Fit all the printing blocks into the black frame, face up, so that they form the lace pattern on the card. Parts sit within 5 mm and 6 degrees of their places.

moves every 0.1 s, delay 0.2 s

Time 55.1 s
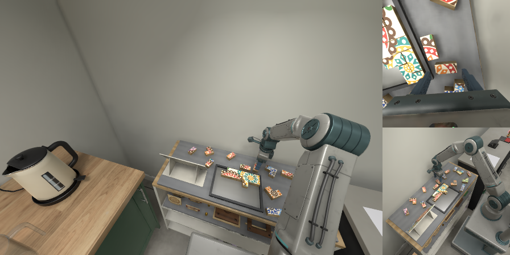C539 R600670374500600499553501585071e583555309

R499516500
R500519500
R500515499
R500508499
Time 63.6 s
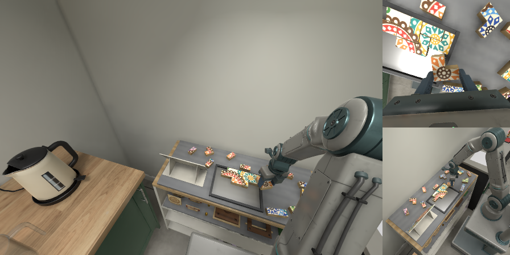C539 R589661337501600500600499508059e569533287

R440501513500519501500
R446507512500517500500
R456513510500515500500
R472517506500510501500
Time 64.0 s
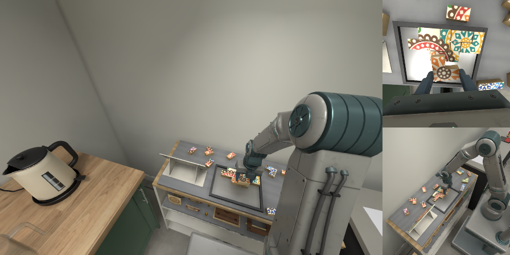C539 R563661344501600500598499480059e555532291

R487517503
R497511500
R500504500501501500500
hold
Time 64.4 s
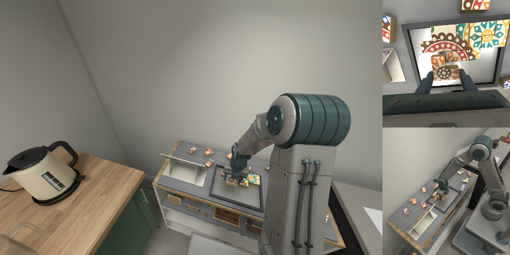C539 R553668346500600500595500468059e548535298

R500499500500500500500
hold
hold
R500503500
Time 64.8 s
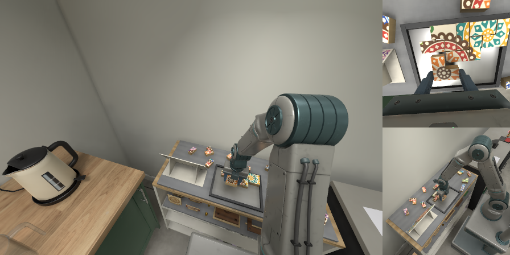C539 R553669346500600500595500468059e549535299

R500507500
R500508500
R500508500
R502508500
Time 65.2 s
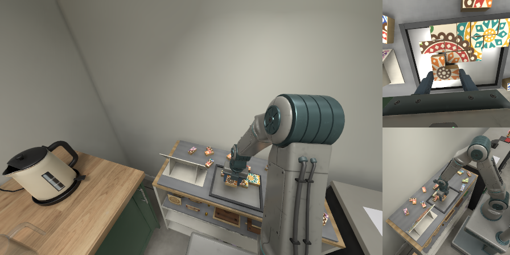C539 R553670346500600500595500468059e549536300

R503509501
R502510501
R500510500
R500507500
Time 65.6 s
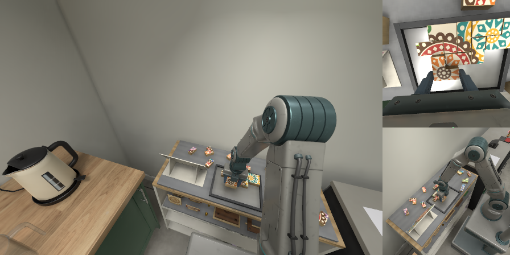C539 R554674346500600500595500468059e549538303

R500505500
hold
hold
hold
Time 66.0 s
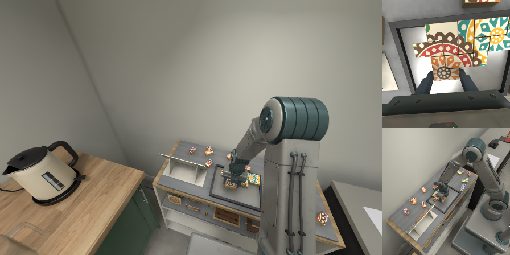C539 R554677346500600500595500468059e549540305

R500500500500500500510
R500500500500500500508
hold
hold
R500494500
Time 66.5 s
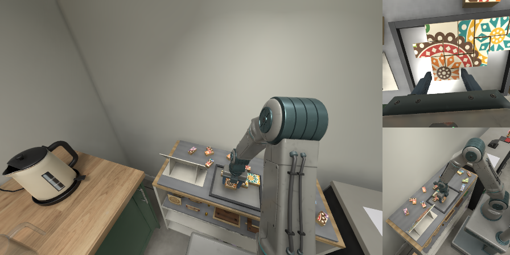C539 R554677346501600500595500468066e549540306

R500484500
R494476508500503500475
R485473521500507500500
R476480535500510500500
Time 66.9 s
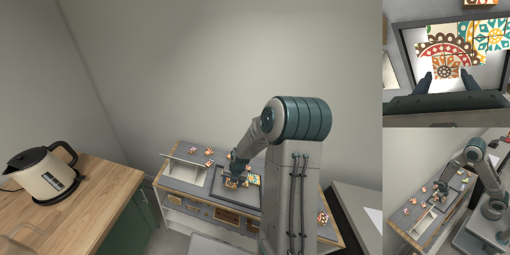C539 R554674346500600500595500468067e549539303

R471490543500513500500
R468498547500515500500
R467501548500515500500
R469502545500514500500
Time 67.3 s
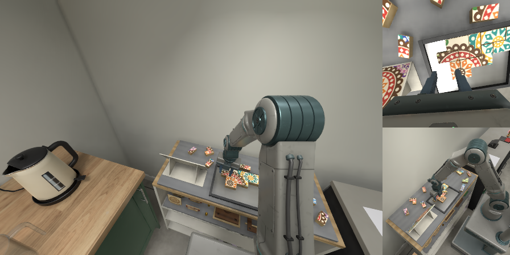C539 R545666360501600500589500455042e543539304

R474504539500512500500
R480507529500509500500
R488511518501505500500
R495510508501503500500
